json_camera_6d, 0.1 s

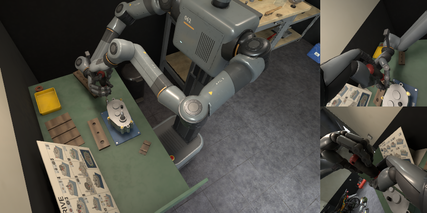R -244 -92 918, 95 30 -9, -30 77 -57, 4, tips 16 37 123, 24 57 124, 6 57 124, -14 58 121. L -263 -131 876, -10 57 82, 99 16 1, 26, tips 17 -27 123, 26 -70 124, 6 -69 124, -13 -40 65. Base. Camera 1807, 10 -57 -82
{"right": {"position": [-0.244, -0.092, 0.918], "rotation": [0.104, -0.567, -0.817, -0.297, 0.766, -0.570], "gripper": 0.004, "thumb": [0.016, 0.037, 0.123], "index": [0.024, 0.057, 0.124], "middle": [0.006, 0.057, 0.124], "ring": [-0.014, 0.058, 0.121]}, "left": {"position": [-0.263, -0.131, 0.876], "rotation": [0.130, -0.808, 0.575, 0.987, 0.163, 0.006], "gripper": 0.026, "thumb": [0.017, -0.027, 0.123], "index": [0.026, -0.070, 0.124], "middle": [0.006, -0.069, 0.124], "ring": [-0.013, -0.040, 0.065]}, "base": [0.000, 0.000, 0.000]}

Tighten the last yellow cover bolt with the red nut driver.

{"right": {"position": [-0.245, -0.091, 0.918], "rotation": [0.104, -0.567, -0.817, -0.297, 0.766, -0.570], "gripper": 0.004, "thumb": [0.017, 0.037, 0.123], "index": [0.024, 0.058, 0.125], "middle": [0.006, 0.057, 0.124], "ring": [-0.014, 0.058, 0.121]}, "left": {"position": [-0.263, -0.131, 0.875], "rotation": [0.343, -0.754, 0.560, 0.934, 0.337, -0.118], "gripper": 0.004, "thumb": [0.019, -0.044, 0.118], "index": [0.025, -0.059, 0.122], "middle": [0.006, -0.061, 0.121], "ring": [-0.013, -0.040, 0.062]}, "base": [0.000, 0.000, 0.000]}
